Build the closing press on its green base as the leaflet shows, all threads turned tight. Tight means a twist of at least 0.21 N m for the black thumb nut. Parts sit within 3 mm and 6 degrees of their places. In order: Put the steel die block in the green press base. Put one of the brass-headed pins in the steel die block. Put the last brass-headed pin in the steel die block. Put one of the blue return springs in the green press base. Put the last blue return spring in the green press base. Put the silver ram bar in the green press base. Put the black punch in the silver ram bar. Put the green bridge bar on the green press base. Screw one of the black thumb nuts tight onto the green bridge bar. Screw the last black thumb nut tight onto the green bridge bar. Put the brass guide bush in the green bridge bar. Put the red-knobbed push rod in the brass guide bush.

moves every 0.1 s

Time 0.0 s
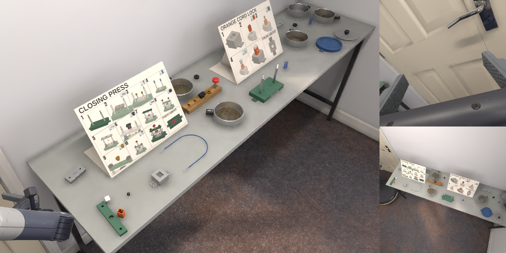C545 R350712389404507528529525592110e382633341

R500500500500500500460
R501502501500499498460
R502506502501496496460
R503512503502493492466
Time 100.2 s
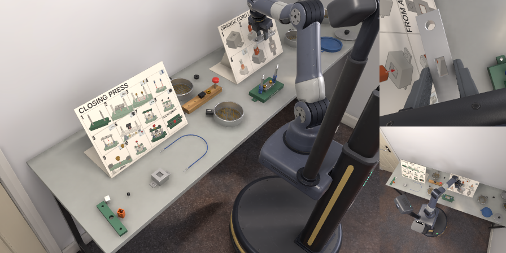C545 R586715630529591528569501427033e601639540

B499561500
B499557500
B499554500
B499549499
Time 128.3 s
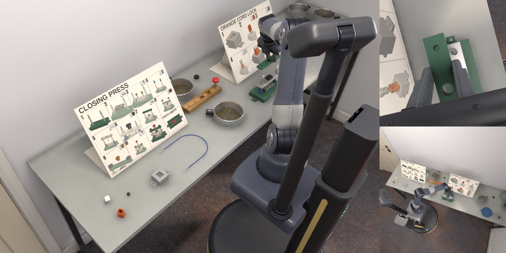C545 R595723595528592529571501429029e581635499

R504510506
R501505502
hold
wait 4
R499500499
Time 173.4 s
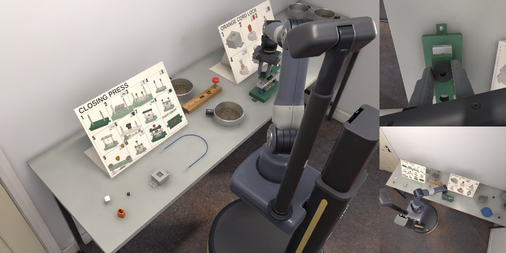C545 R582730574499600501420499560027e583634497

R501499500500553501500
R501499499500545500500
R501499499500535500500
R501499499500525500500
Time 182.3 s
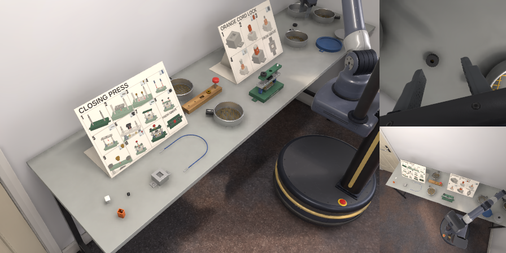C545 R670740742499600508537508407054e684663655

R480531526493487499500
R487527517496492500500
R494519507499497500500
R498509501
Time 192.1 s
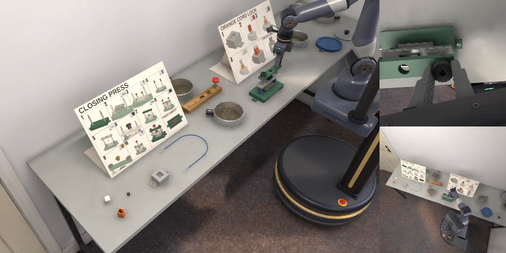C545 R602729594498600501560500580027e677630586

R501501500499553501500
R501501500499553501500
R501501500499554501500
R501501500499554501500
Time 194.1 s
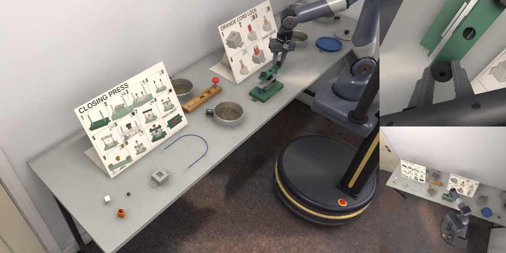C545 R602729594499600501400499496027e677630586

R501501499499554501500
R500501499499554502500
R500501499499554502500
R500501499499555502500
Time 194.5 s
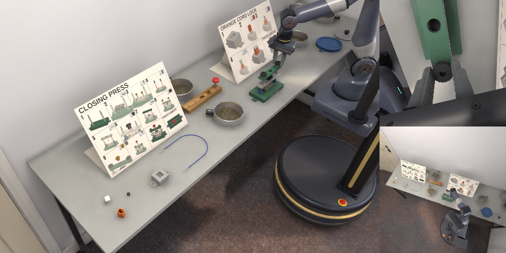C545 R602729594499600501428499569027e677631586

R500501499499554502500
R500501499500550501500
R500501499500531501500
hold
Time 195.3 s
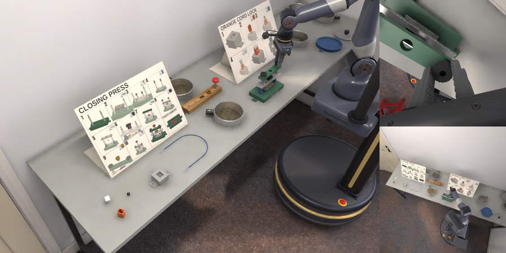C545 R602729594499600501488499599027e677630586

R500501500500500500510
R500501500500500500508
hold
R501500500
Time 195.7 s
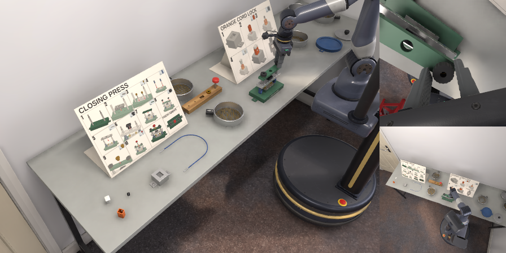C545 R602730594499600501488499599035e677631586

R501499500500496500500
R501499500500477500500
R501499500500456500500
R501500501501446499500
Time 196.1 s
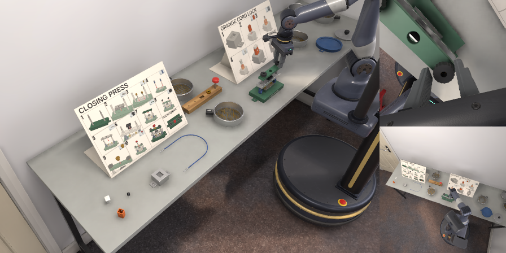C545 R602730594498600501455498589035e677630586

R501500501501446499500
R501499500500445499500
R501499500500444499500
R500499501501445499500
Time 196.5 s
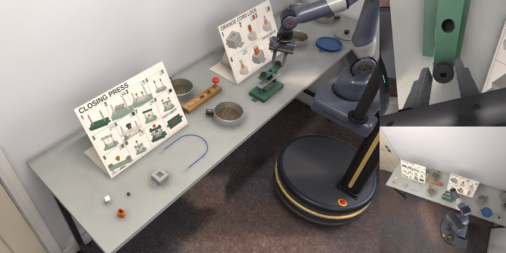C545 R602730594499600501404498527035e677630586

R500500501501445500500
R501500500500445499500
R501499500500445499500
R501499500501445499500
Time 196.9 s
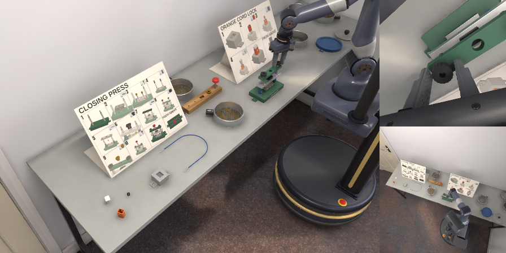C545 R602730594498600501415499447035e677630586

R501500501501445499500
R501500501500444499500
R501499501500444499500
R501499500501445499500
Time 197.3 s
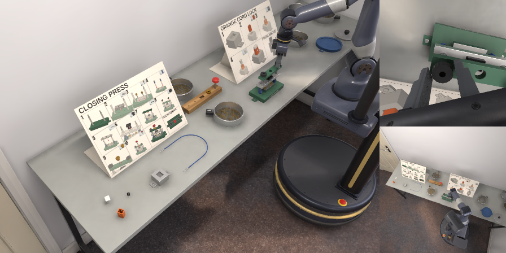C545 R602730594499600501483500401035e677630586

R500500500501445499500
R500500500501444499500
R501499501500445500500
R501499500500445500500
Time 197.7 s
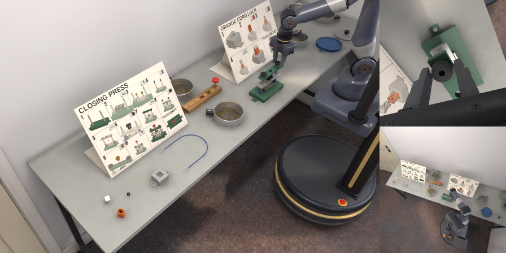C545 R602730594498600501562502421035e677630586

R501500500501445499500
R501500500501445499500
R501499501501445499500
R501499501501444499500
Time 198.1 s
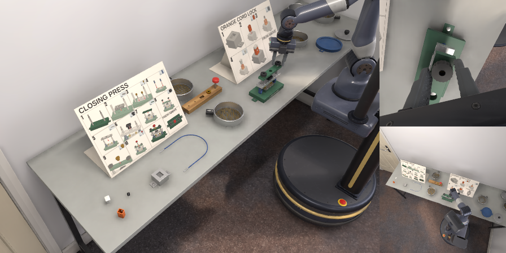C545 R602730594499600501600501492035e677630586

R500499500501444499500
R500500500500445500500
R501500501500445500500
R501499501501445499500
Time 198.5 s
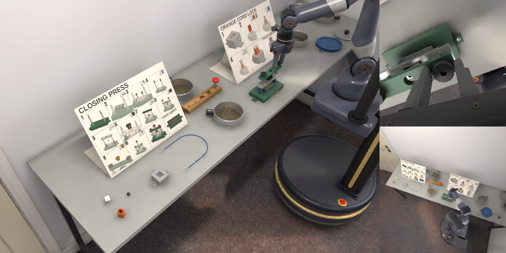C545 R602730594498600501572501569035e677630586

R501499500501449499500
R501500500500469500500
R501500501500489500500
hold
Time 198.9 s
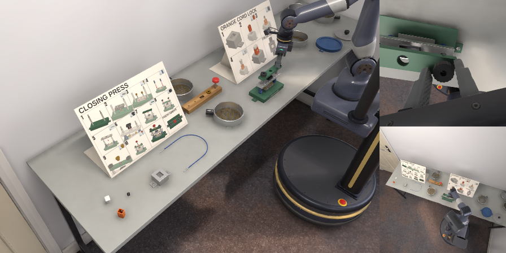C545 R602730594498600501530500595035e677630586

R501499500500500500491
R501499500
R501499500500500500491
hold
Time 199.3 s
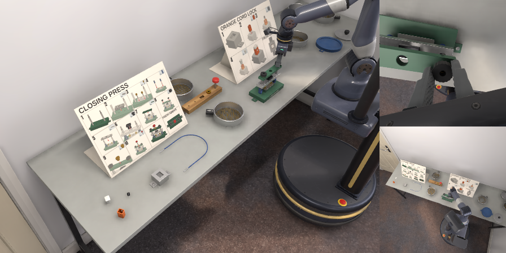C545 R602729594499600501530499595026e677630586

R500499500500504500500
R500500500499524501491
R500500500499544501500
R500500500499553501500
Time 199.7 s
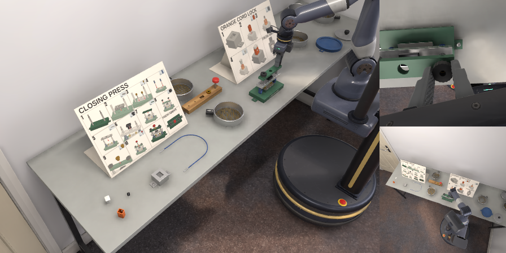C545 R602730594499600501560500580026e677630586

R500500500499556501500
R500500500499555501500
R500500500499556502500
R500500500499555502500
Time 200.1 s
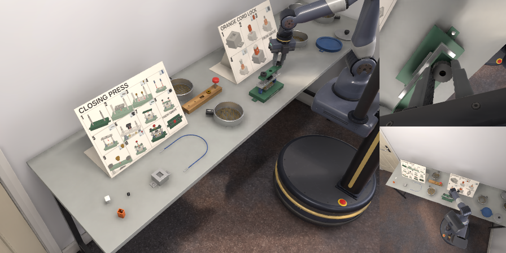C545 R602730594499600501600501508026e677631586

R500500500499555502500
R501500500499556502500
R501500500500555502500
R501500500500555502500
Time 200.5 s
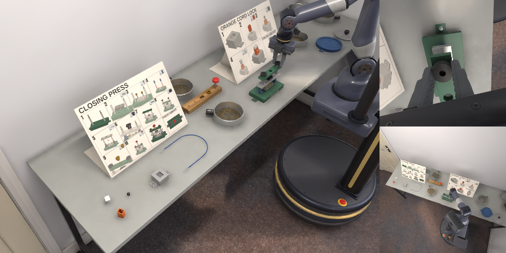C545 R602730594499600501573501432026e677631586

R501500500500555502500
R501500500500556502500
R501500500500555501500
R501500500499555501500
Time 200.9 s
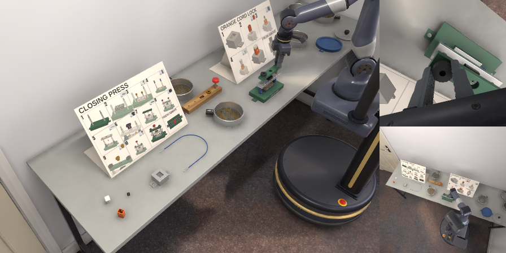C545 R602730594499600501498501400026e677631586

R501500500499555502500
R501500499499555502500
R501500499499555501500
R501500499499555501500
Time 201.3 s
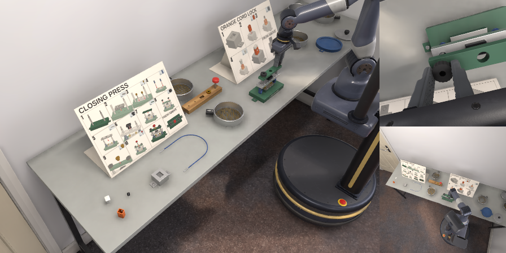C545 R602730594499600502424500434026e677631586

R501500499499555502500
R501500499499555502500
R501500499498555502500
R501500499498555502500
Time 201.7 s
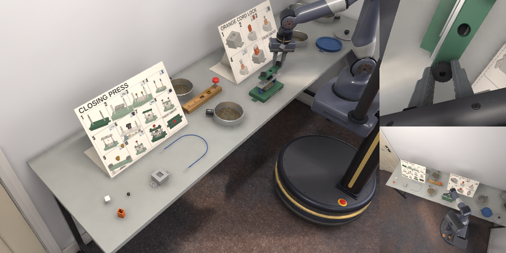C545 R602730594499600501401499511026e677631586

R500500499499555502500
R500500499499555502500
R500500499500556502500
R500500499500556502500
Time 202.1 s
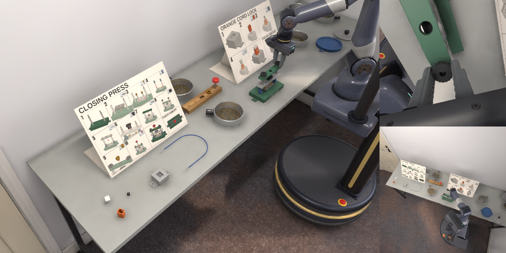C545 R602730594500600501442499582026e676631586

R500499499500551502500
R500499499500532502500
hold
hold
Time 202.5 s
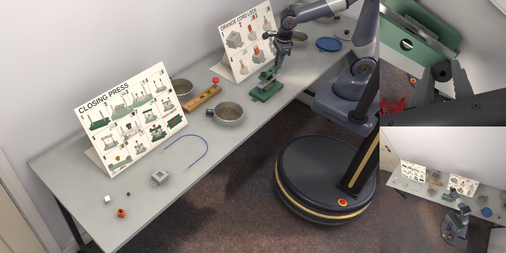C545 R602730594499600501488499599026e677631586

hold
R500499499500500501510
R500499499500500501509
hold
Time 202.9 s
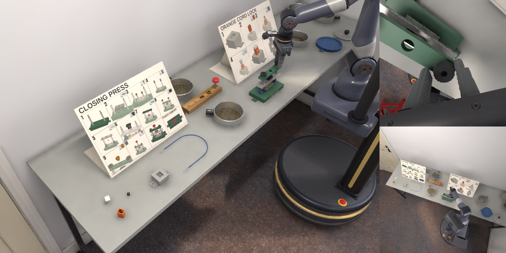C545 R602730594498600501488499599035e677630586

R501500501
R501500501500487500500
R501500501501465499500
R501499501501450499500
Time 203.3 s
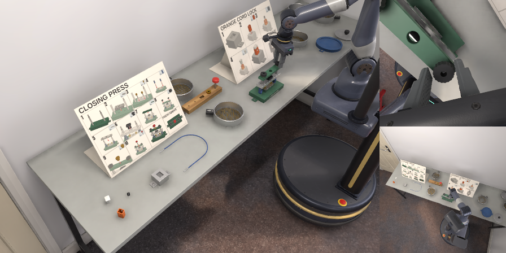C545 R602730594499600501455498589035e677631586

R501499500500445499500
R501499500500445499500
R500500501501445499500
R500500501501445500500
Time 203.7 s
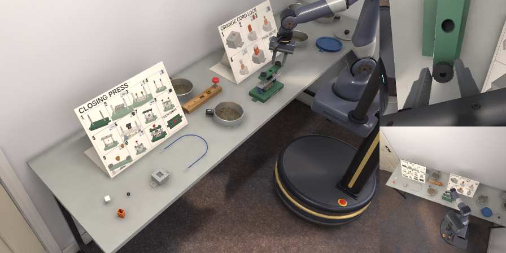C545 R602730594499600502404498527035e677631586

R501499500500445499500
R501499500500445499500
R501500501500445499500
R501500501501445499500
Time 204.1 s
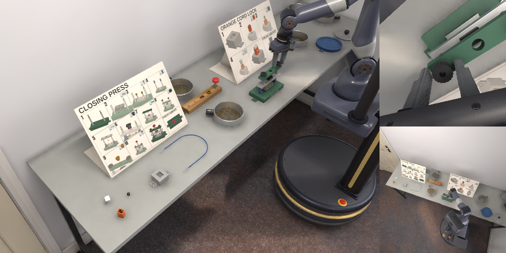C545 R602730594499600501415499447035e677630586

R501499500501445499500
R501499500501444499500
R500499501500445499500
R500500501500446499500
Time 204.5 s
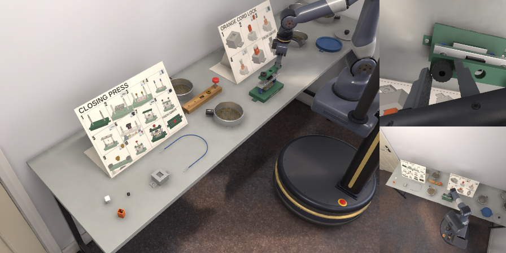C545 R602730594499600501483501401035e677631586

R501500500501444500500
R501499500501445500500
R501499500501445499500
R501500501501444499500
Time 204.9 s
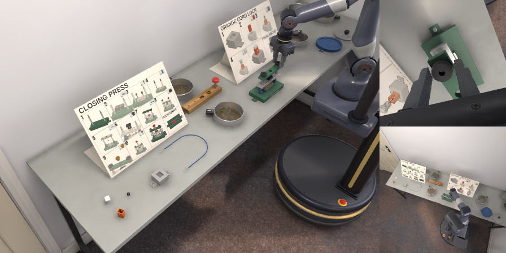C545 R602730594498600501562502421035e677630586

R501500501501445499500
R501499500501445499500
R501499500501445499500
R501499501500445499500
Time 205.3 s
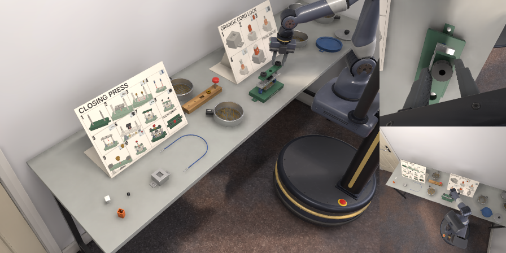C545 R602730594498600501600502493035e677630586

R500499501500445499500
R500500500501445499500
R501500500501445499500
R501499500501445499500
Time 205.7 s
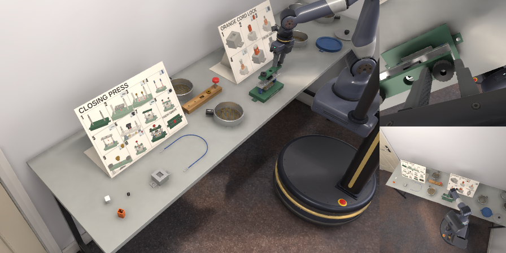C545 R602730594499600501572500569035e677631586

R501499501500445500500
R501499501500457500500
R501500501500480500500
hold
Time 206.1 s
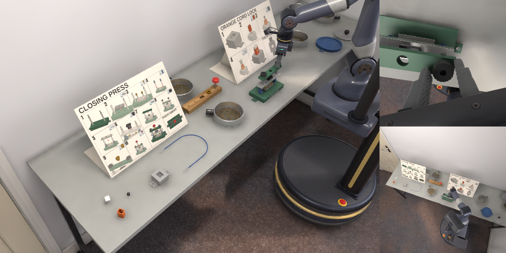C545 R602730594498600501530500595035e677630586

hold
R501499500500501500491
hold
hold
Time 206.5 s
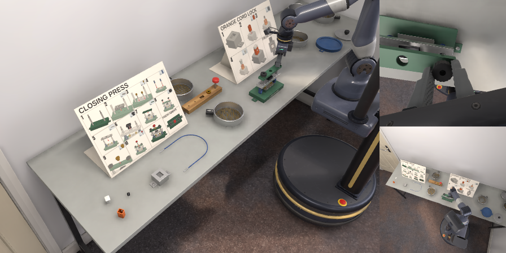C545 R602729594498600501531500595027e677630586

R500500500500500500491
hold
hold
R500500500500512501500
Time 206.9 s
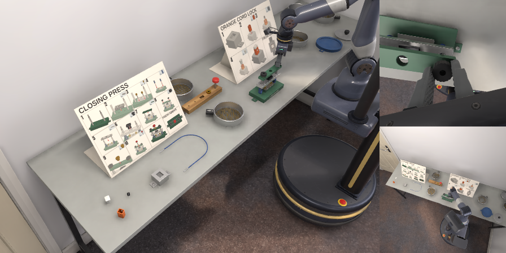C545 R602729594499600501533499594026e677630586

R500500500499534501500
R500500500499550501500
R500500500499555501500
R500500500499556501500
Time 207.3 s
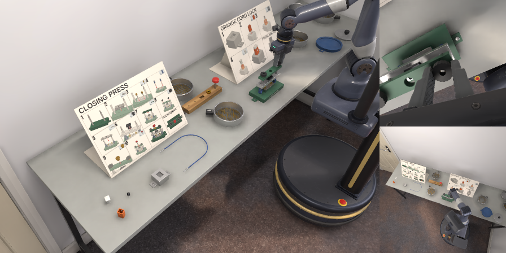C545 R602729594499600501588500548026e677630586

R500500500499556502500
R500500500499555502500
R500500500499556502500
R501500500499555502500
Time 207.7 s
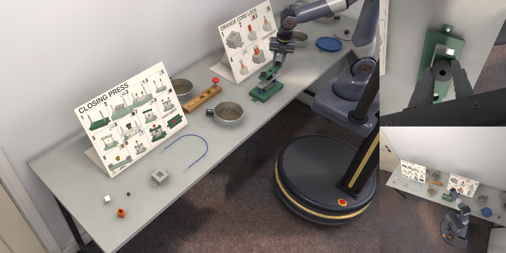C545 R602730594499600501594501467026e677631586

R501500500499555502500
R501500500499555502500
R501500500499555502500
R501500500499555502500
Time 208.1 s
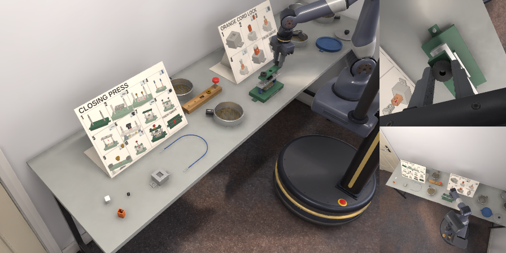C545 R602730594499600501539501408026e677631586

R501500500500555501500
R501500500500555501500
R501500500499555501500
R501500500499556501500
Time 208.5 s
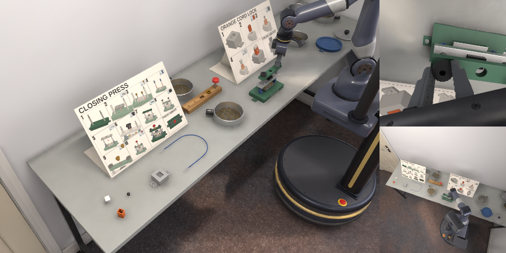C545 R602730594499600501458500409026e677631586

R501500499499556501500
R501500499499555502500
R501500499499555502500
R501500499499556501500
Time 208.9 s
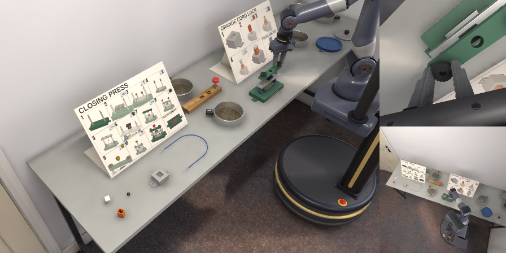C545 R602730594499600502404499471026e677631586

R501500499499555501500
R501500499499555502500
R500500499499555502500
R500500499499555503500
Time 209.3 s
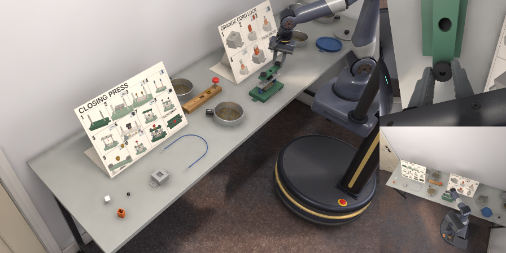C545 R602730594500600502414499551026e676631586

R500500499499555503500
R500500499499555502500
R500500499499555502500
R500500499499543502500
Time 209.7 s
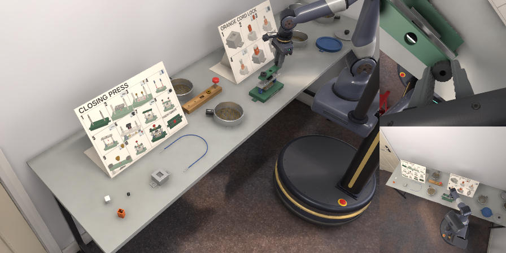C545 R602730594499600501478499598026e677631586

R500500499500521502500
R500500499500505501500
hold
hold
R500500500500500501510
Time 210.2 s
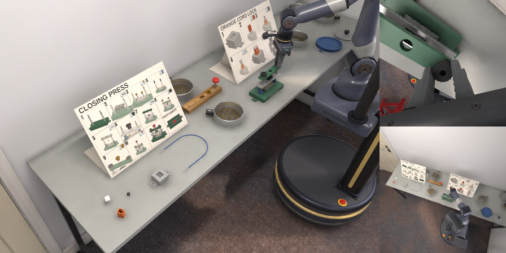C545 R602730594499600501488499599026e677631586

R500500500500499501509
R500499500500499500500
R501499500
R501500500500487500500
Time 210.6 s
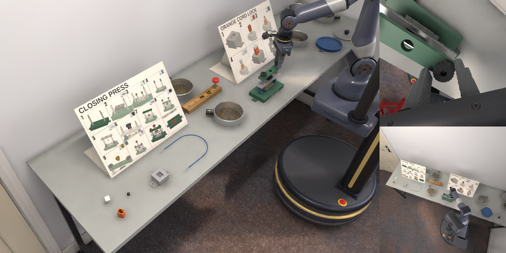C545 R602730594499600501488499599035e677631586

R501500500500465500500
R501499501501450500500
R501499501501445499500
R501500500501445499500
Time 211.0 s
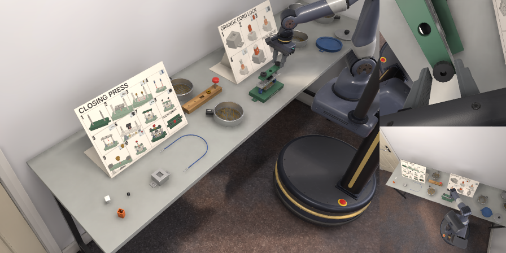C545 R602730594498600501430498571035e677630586

R500500500500445499500
R501499501500444499500
R501499501501445499500
R501500500501445499500
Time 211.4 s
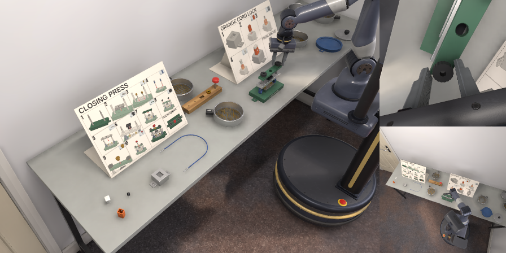C545 R602730594499600501400499495035e677630586

R500500500500445499500
R500500501500445499500
R501499501501446500500
R501499500501445500500
